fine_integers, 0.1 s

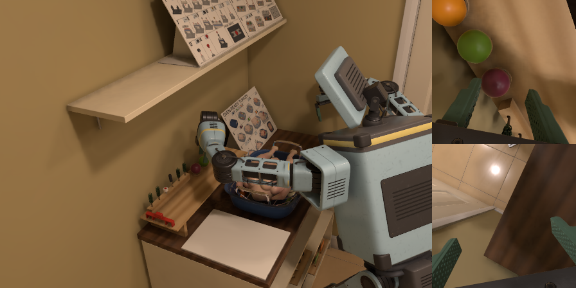R 593 -204 225, -27 -10 -96, 21 96 -16, 110. L 597 499 181, 19 14 -97, -98 5 -19, 55. Base. Camera -855 936 1097, 82 -29 -49, -36 -93 -7
59268,-20356,22539,-3402,-28524,1873,10994,59653,49868,18144,-20133,20918,-475,5464,0,0,0

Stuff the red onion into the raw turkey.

59261,-20372,22560,-3402,-28523,1870,10994,60775,52175,17989,-19499,21197,-362,5264,-7,-5,-1
